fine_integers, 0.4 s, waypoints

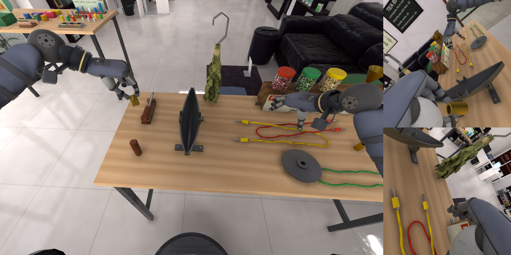R 539 -338 156, 21 -13 -97, 77 63 8, 96, tips 15 -12 123, 21 106 124, 4 106 125, -13 107 122, -28 104 102. L 540 201 254, 8 -27 -96, -14 95 -28, 9, tips 15 -29 124, 16 -62 125, 7 -45 63, -10 -43 56, -22 -42 51. Base. Camera 127 1 590, 64 1 -77, 1 -100 0
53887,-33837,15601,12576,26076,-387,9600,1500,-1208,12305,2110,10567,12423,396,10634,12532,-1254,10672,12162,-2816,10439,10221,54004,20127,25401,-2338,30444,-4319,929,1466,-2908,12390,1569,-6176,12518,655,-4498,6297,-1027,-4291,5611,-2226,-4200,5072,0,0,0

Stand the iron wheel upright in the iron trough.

45289,-39002,14553,12923,29525,-3933,9600,1492,-1200,12307,2112,10562,12425,393,10631,12533,-1256,10666,12164,-2816,10434,10224,54002,20148,25455,-2339,30444,-4319,0,1605,-4697,11874,1828,-4402,11892,652,-4500,6289,-1059,-4233,5589,-2190,-4206,5071,1,0,-1
